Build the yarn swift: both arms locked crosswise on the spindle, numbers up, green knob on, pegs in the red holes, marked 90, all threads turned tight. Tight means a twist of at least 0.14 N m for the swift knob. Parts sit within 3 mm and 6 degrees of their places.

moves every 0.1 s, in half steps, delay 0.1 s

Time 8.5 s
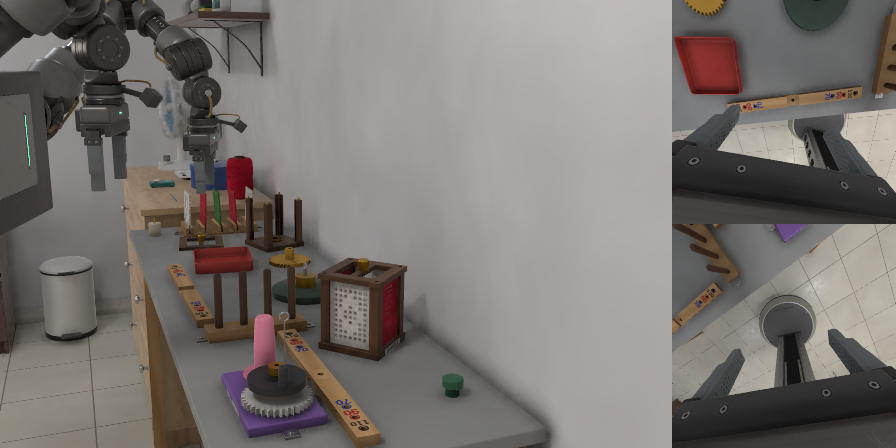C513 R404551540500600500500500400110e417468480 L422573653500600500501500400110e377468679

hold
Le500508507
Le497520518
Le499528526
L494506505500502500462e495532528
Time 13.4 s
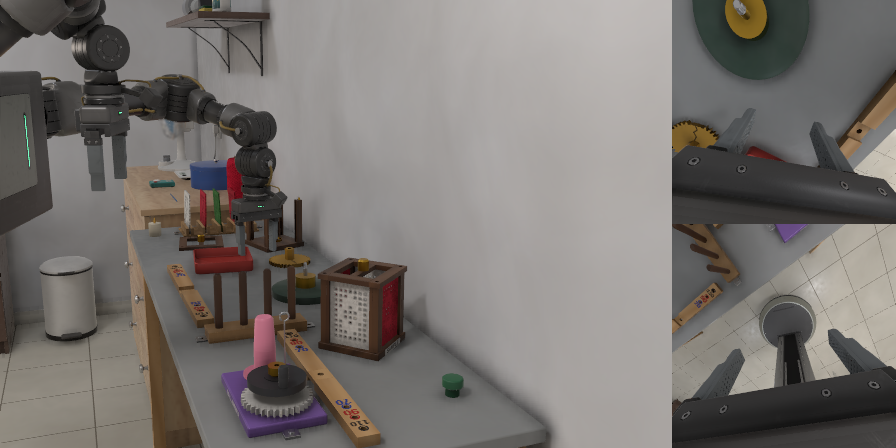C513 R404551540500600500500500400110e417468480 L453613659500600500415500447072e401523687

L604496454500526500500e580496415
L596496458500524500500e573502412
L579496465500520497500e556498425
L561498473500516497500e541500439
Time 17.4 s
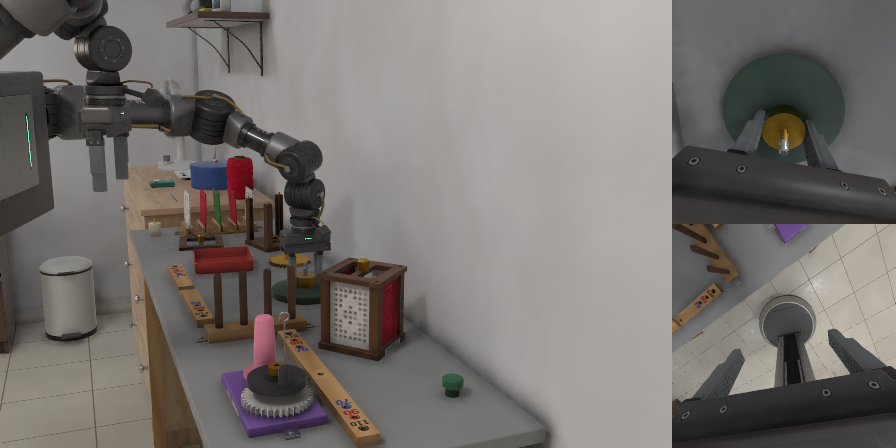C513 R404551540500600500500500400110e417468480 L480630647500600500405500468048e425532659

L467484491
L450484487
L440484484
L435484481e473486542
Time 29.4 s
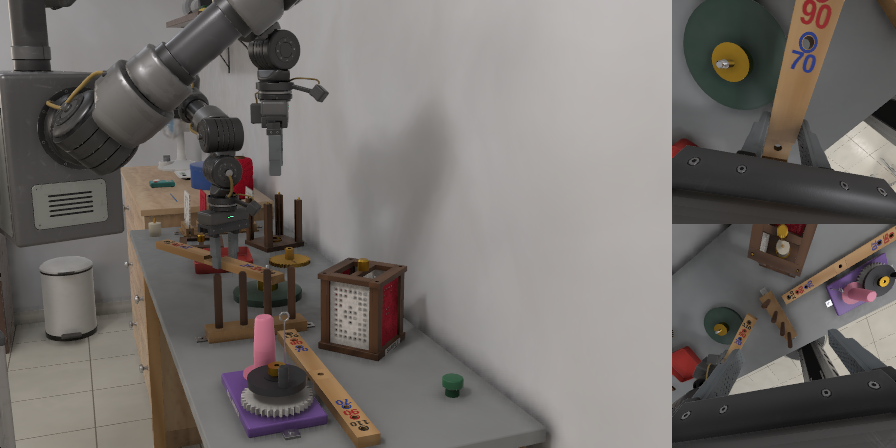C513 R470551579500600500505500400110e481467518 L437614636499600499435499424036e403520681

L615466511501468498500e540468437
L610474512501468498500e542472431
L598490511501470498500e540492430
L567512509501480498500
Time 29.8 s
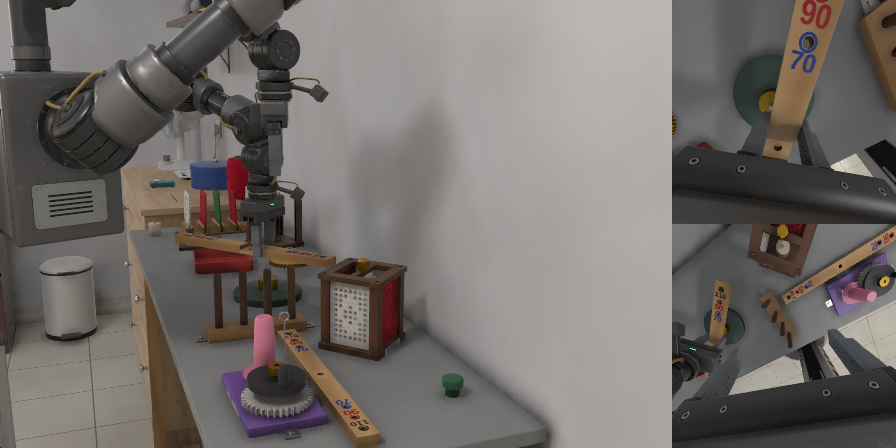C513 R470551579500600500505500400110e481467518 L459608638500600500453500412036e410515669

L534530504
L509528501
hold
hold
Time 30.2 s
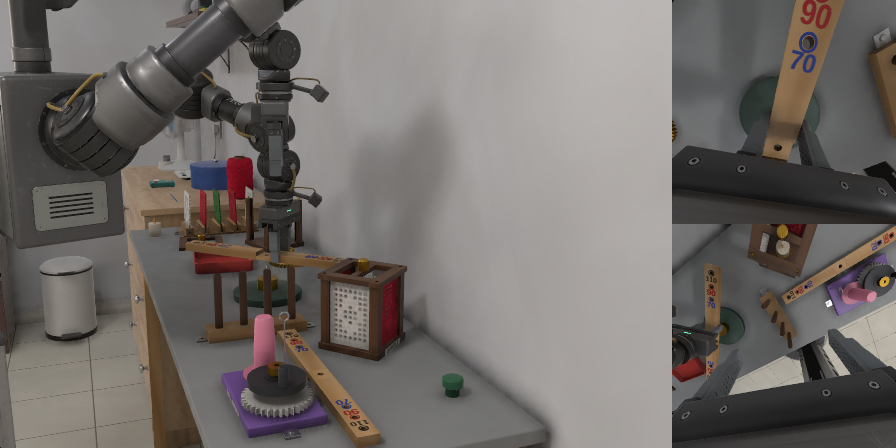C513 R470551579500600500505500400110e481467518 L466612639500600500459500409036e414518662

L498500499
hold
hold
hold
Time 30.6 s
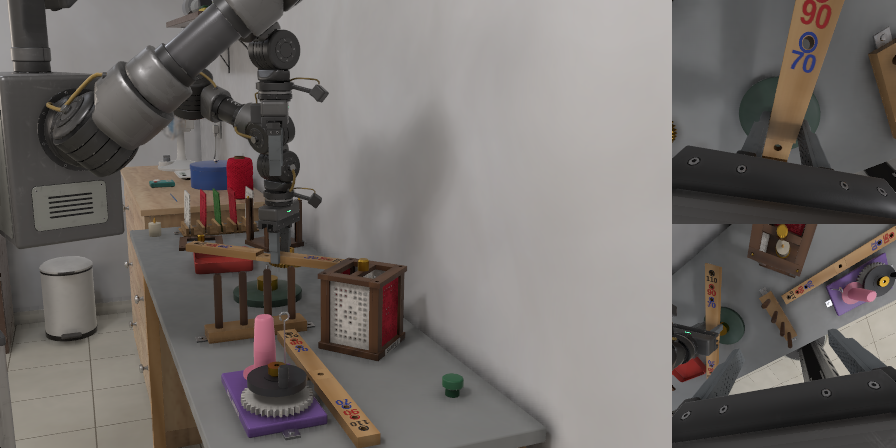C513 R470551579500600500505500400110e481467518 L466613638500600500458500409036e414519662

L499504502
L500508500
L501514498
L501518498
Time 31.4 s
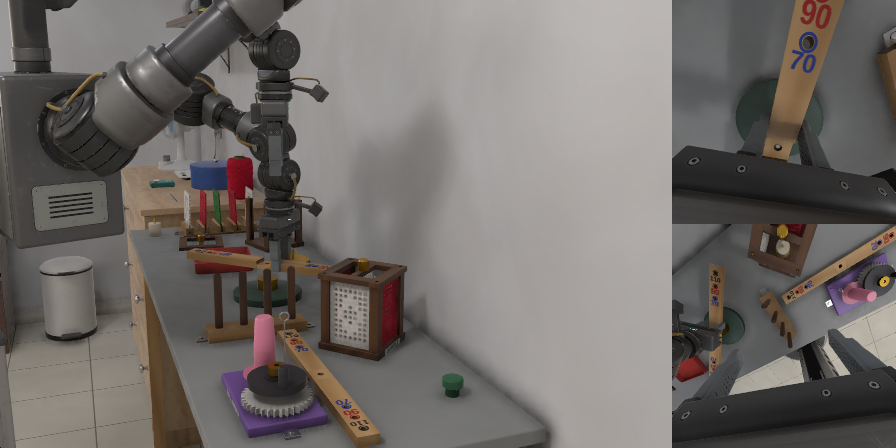C513 R470551579500600500505500400110e481467518 L466618639500600500458500409036e415522662

hold
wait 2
L499502502
L499508502
L500516500
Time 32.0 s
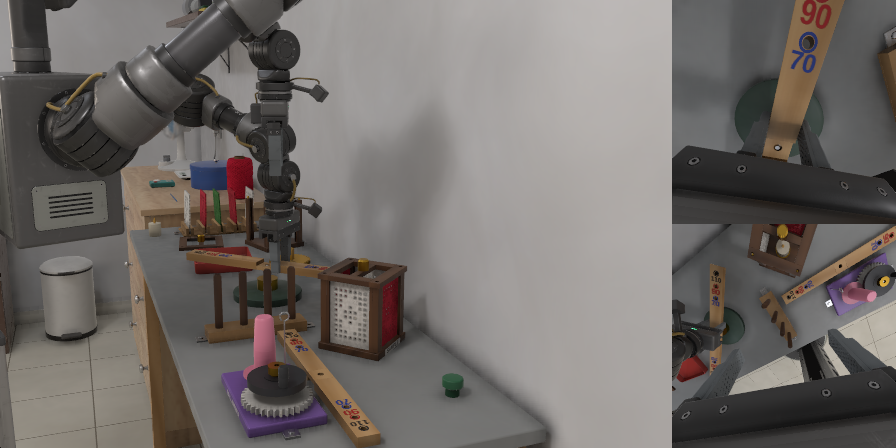C513 R470551579500600500505500400110e481467518 L466618639500600500458500409036e415523662

L498518499
L498520499
L500520500
L500514500
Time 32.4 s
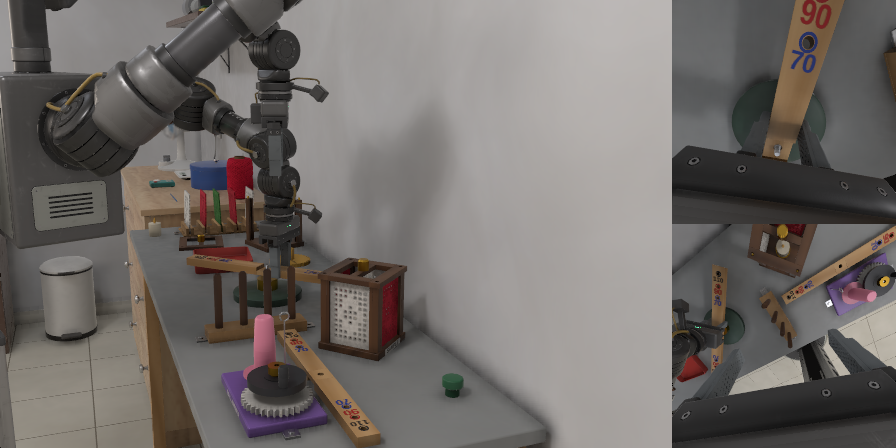C513 R470551579500600500505500400110e481467518 L466622638500600500458500409036e415526661

hold
hold
hold
L500498500500500500515
hold
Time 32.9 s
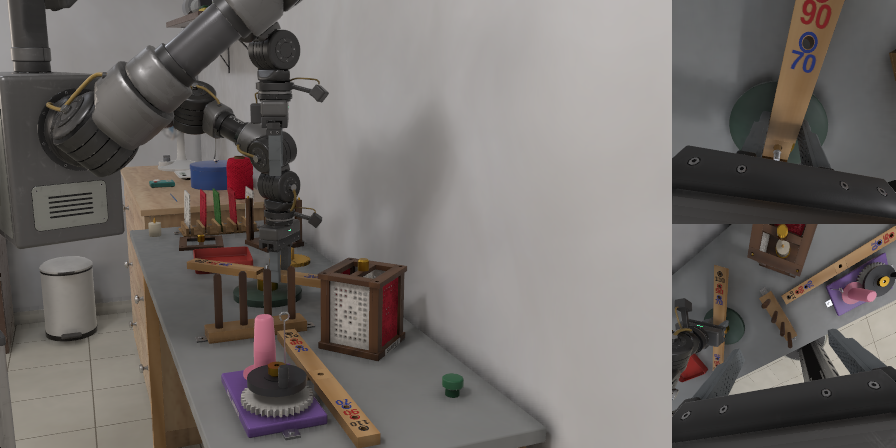C513 R470551579500600500505500400110e481467518 L466624638500600500458500409036e415527661

hold
hold
hold
hold
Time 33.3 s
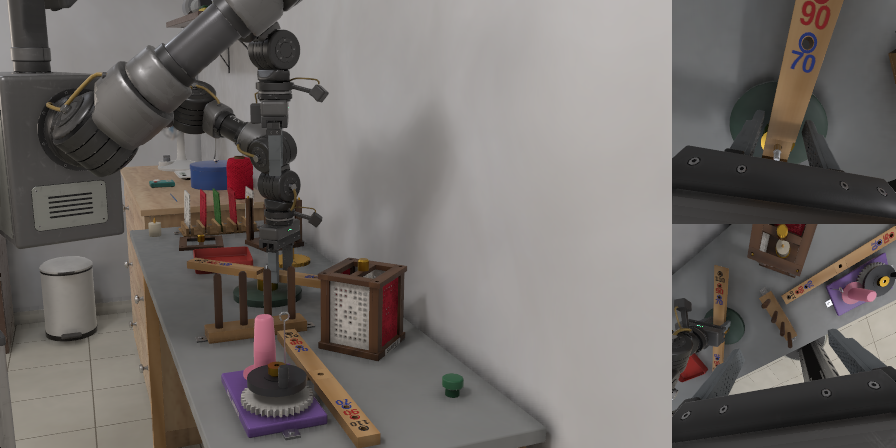C513 R470551579500600500505500400110e481467518 L466623638500600500458500409051e415527661

R511512488500510500460 L497478500
R524528473500520500460 L496452502
R541546456500532500460 L488426513
R551556446500538500460 L475422529e474438540
R560564437500544500460 L450440556e455444566
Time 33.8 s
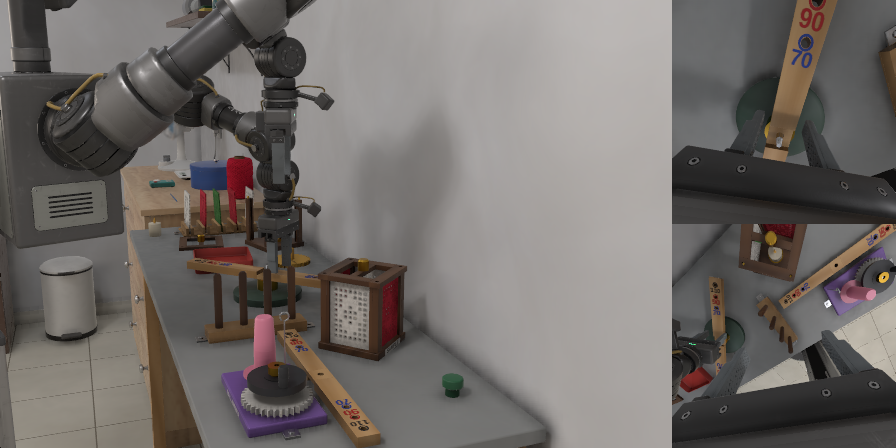C513 R474556575500600500493500400088e484471514 L465616639501600500458500409051e414522663

R562568434500548500471 L431468579
R557570430500550500500 L417488593
R552570427498552499500e520556434 L417492596
R544572418498552499500e515556427 L415494594
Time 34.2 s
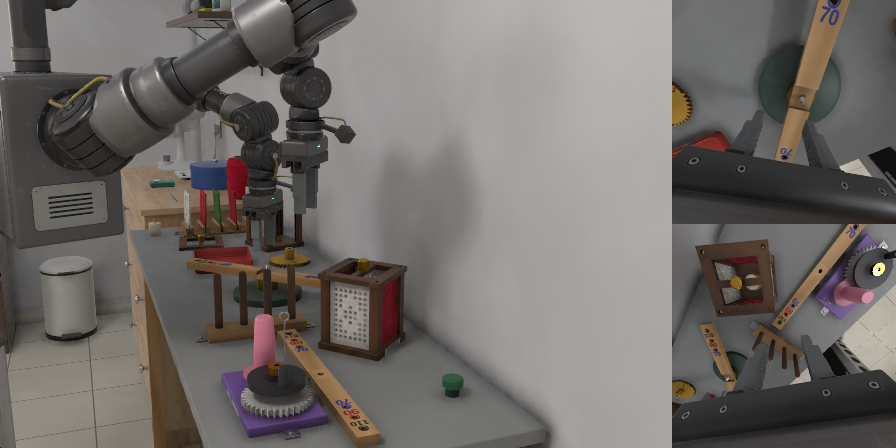C513 R485569562499600500463500407044e490482502 L454608653501600500458501409051e403514679

R536572415501552498500e508558427 L418494591
R526572413501550498500 L418494591
R518572410500550500500 L418494591
R509570408500550500500 L423494587
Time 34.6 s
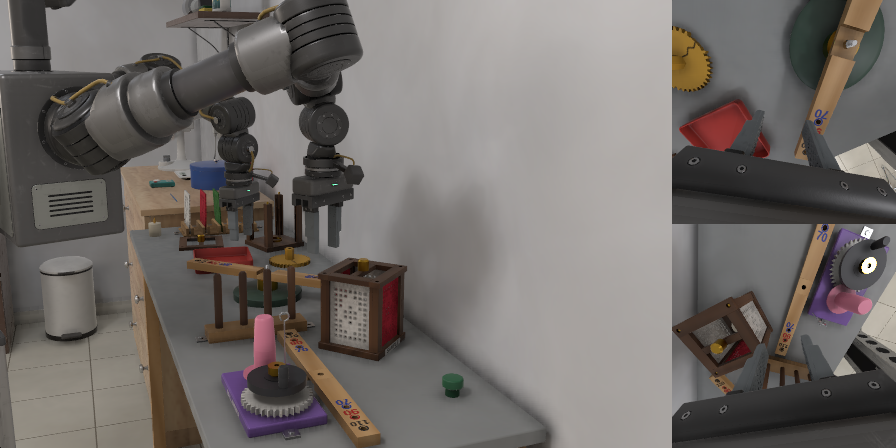C513 R493585543500600500430500428044e491497484 L436606673501600500458500409051e382511698

R506572409498550499500 L429494579e423488543
R503578414498552499500 L442496564
R503586424500548500500 L457496546
R502590442500532500500e487570454 L480498525
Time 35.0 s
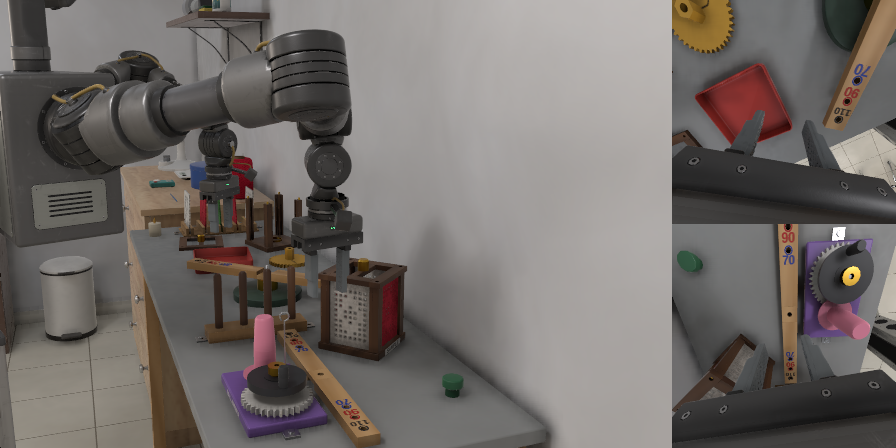C513 R494597528500600500412500453044e489507472 L424605687501600500458500409051e371510704

R502588462e494564474 L493500510
R501574481e500556490
R500554493e501542496
R500528497
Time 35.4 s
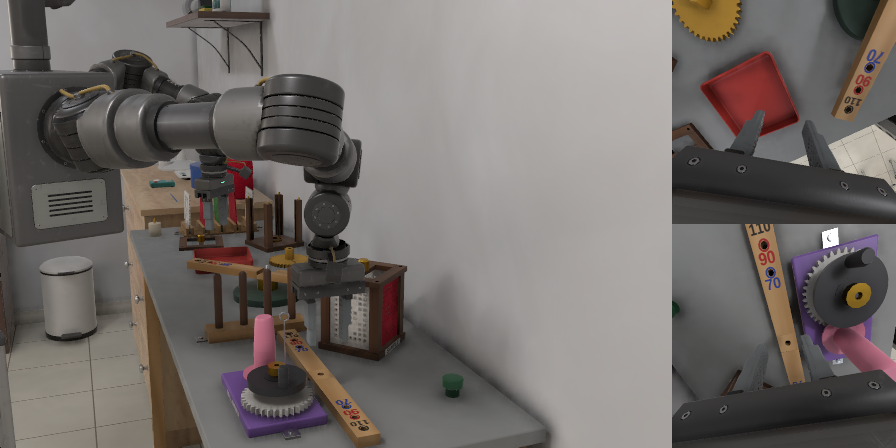C513 R495616519499600500406499466044e487522465 L421605690500600500458500409051e368510706

R500508500501500498500
hold
R499500502
hold
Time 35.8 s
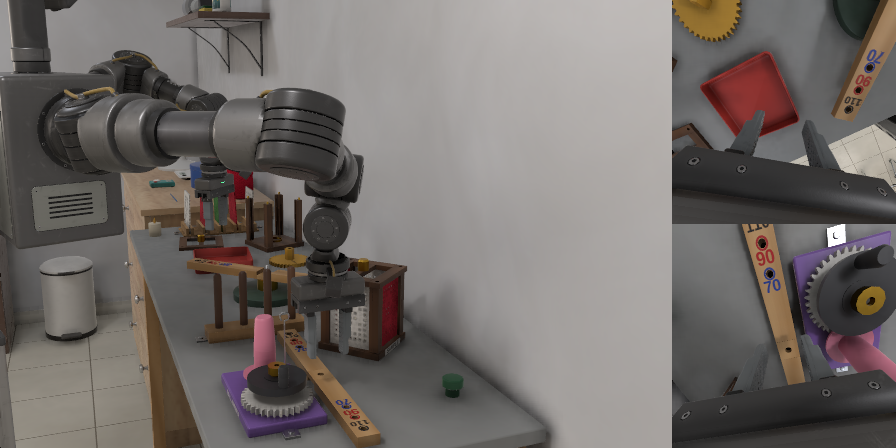C513 R494618519500600500406500466044e487523465 L421605690500600500458500409051e368510706

hold
hold
R500514500
R500530500
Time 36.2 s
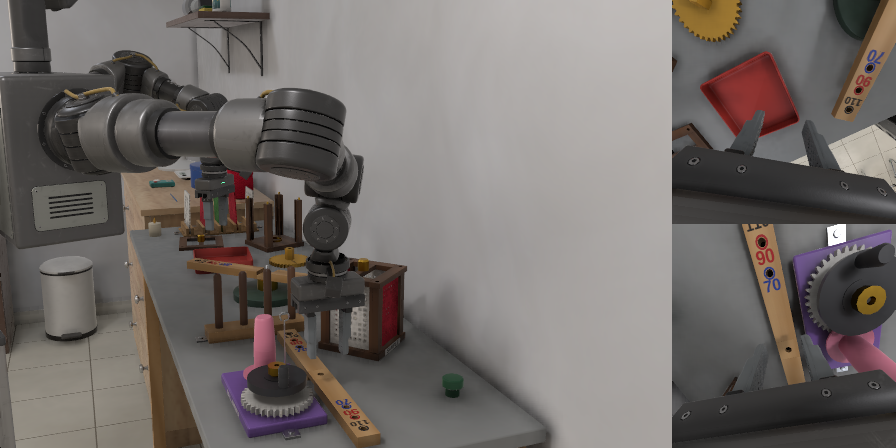C513 R494618519500600500406500466044e487523465 L421605690500600500458500409051e368510706

R500544500e509526509
R500548500500502500500
R500548500
R500546500e503528510
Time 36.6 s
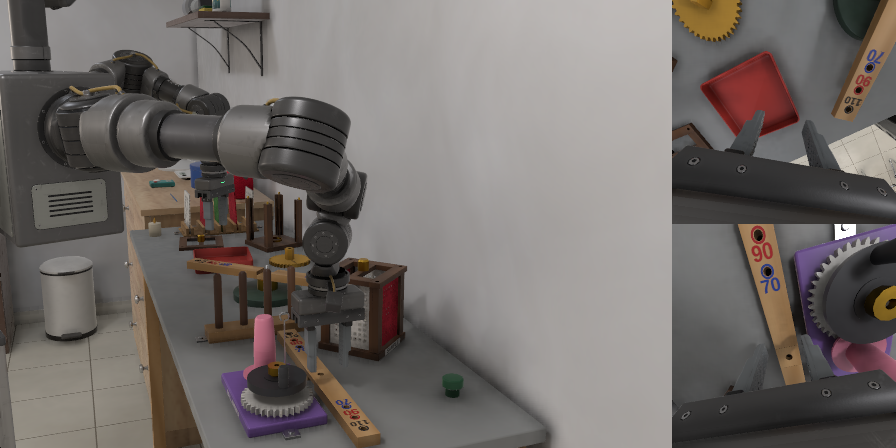C513 R494625519500600500406500466044e488526467 L421605690500600500458500409051e368509706

R499542502e503530510
R499536502
R500522500
hold
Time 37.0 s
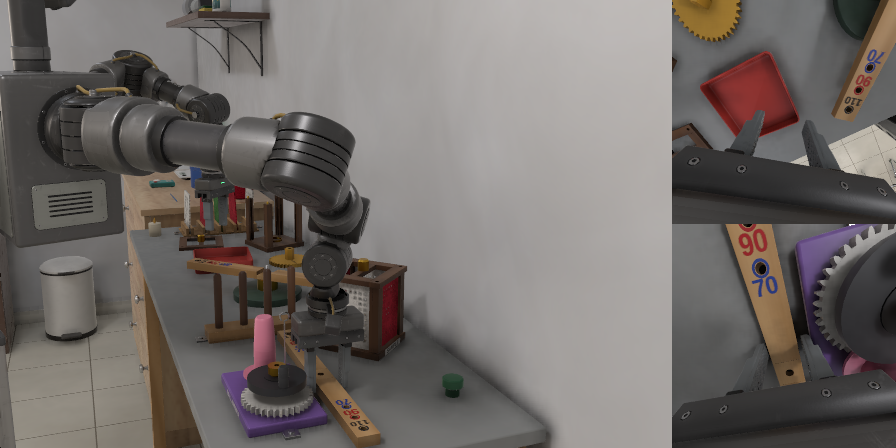C513 R494634520500600500406500466044e489532469 L421605690500600500458500409051e368510706

R500500500
hold
hold
hold
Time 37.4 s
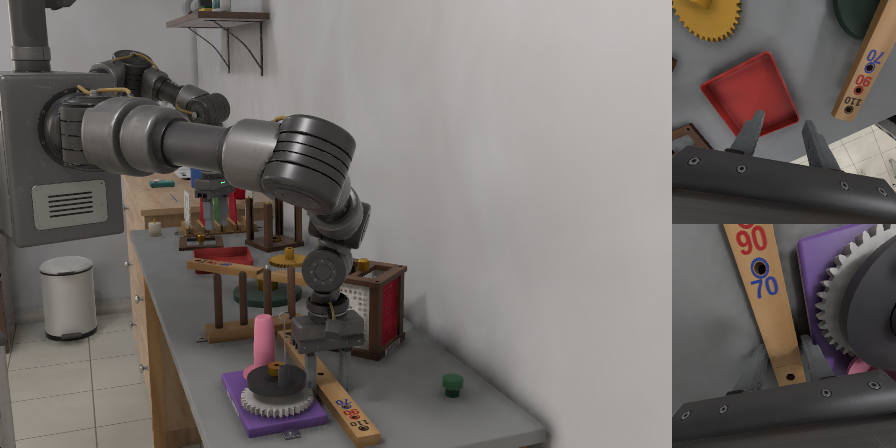C513 R495635519500600500406500466044e489532468 L421605690500600500458500409051e368510706

R500500500500500500460
R500500500500500500460
R500500500500500500460
R500500500500500500463
hold
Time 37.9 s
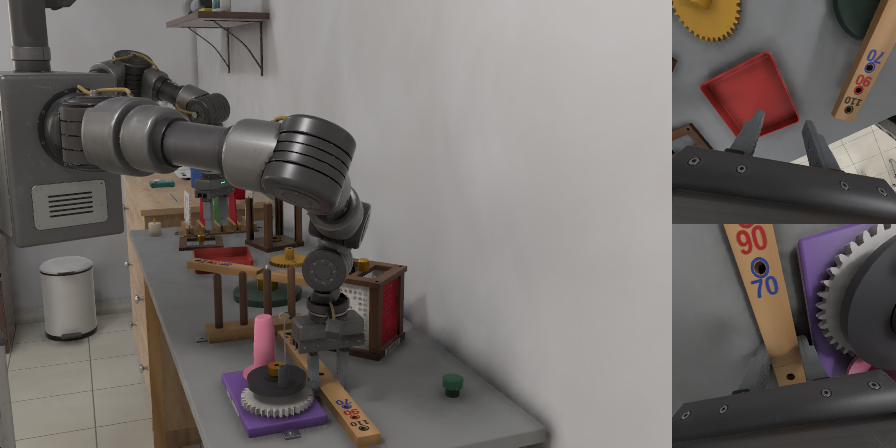C513 R495635519500600500406500466036e489532469 L421605690500600500458500409051e368510706

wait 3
R500476500
R500450500
R499416502
R497396500
R498380503
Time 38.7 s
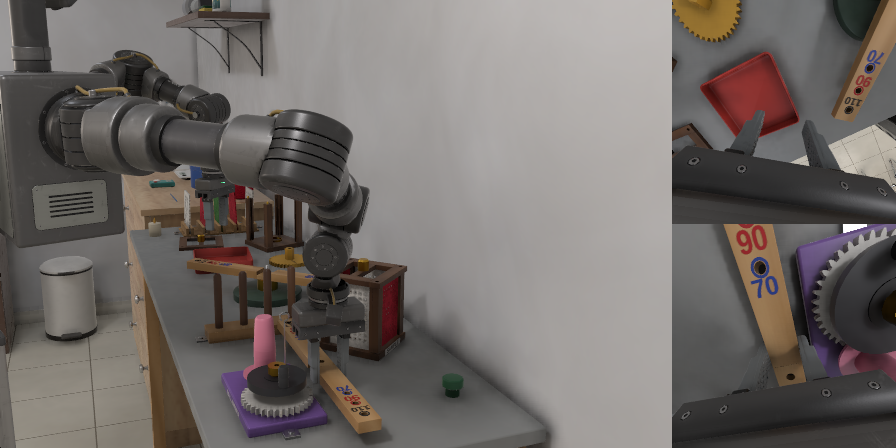C513 R495627519500600500406500466036e488529466 L421605690500600500458500409051e368510706

R497376508e490450493
R492378521e500432510
R485382538e509418529 L499500502
R476398561499504502500e519410556
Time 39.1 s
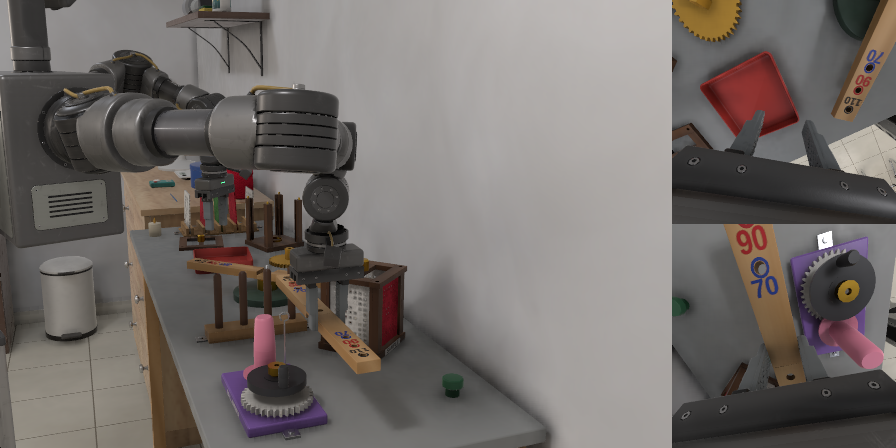C513 R494604521500600501406500466036e486520464 L421605690500600500458500409051e368510706

R467414584499508502500e525400582
R460438601499510502500e529406604
R457458609500508500500e527424620
R453478614500508500500e527444627
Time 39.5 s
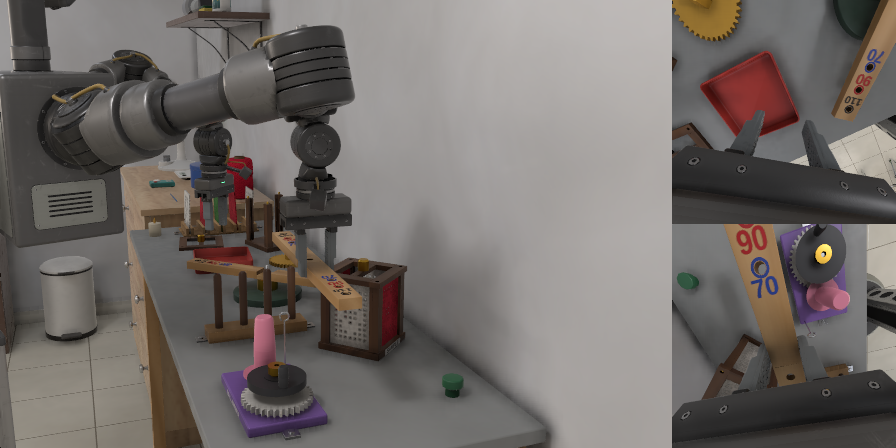C513 R488587536500600500404500471036e490502478 L421605690500600500458500409051e368510706

R451488617502510501500e522456634
R452496618502512501500e516470639
R454502620502518501500e509478639
R454512620502538501500e502488639
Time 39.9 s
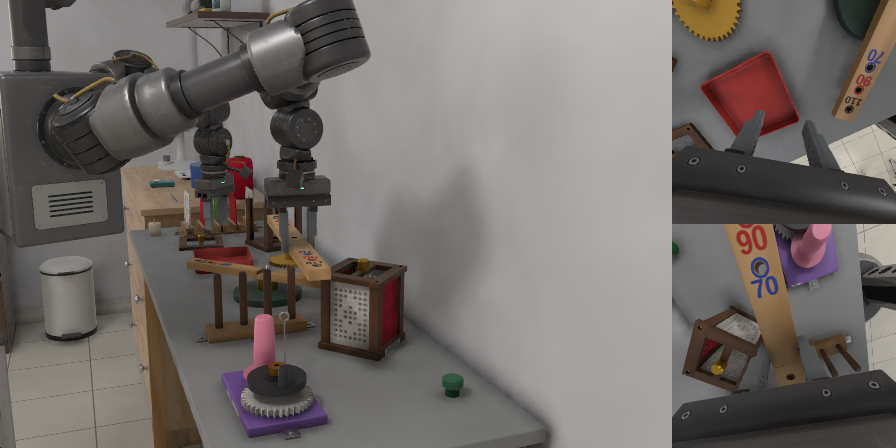C513 R480584557500600499403500478036e495492503 L421605690500600500458500409051e368509706

R454518620503558500500
R456524616503568500500
R457530615503570500500
R459536616502570501500
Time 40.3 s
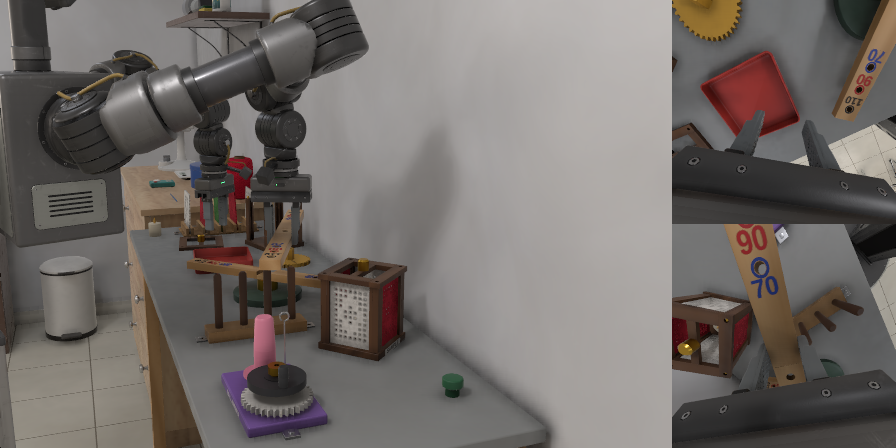C513 R471587580500600499401500511036e495491531 L421605690500600500458500409051e368509706

R459540613502570501500
R461542613501572498500
R463546611501566498500e461542610
R464550609e453542607
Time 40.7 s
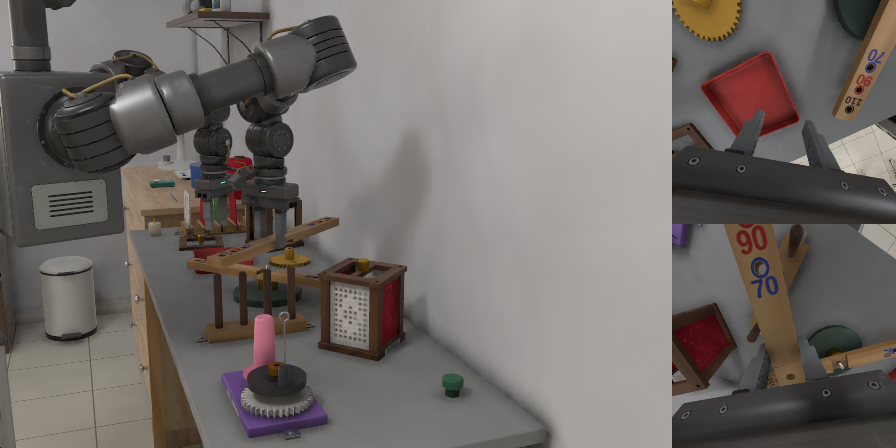C513 R463595602500600499417500556036e490499554 L421605690500600500458500409051e368509706

R467554604503504500500
R473556596503472500500
R476556589503454500500e454554575
R482546570501452498500e456542562
